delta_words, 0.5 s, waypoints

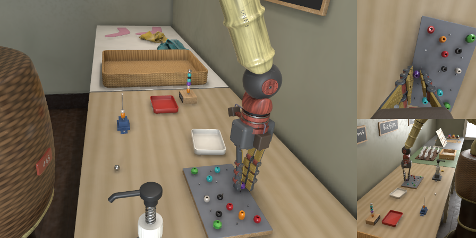R 192 494 608, 0 100 0, -89 0 -45, 18. Camera 531, 2 47 88, 100 -5 0

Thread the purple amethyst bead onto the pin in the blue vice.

R left 9 up 39 away 8 tipaway 0 close 17
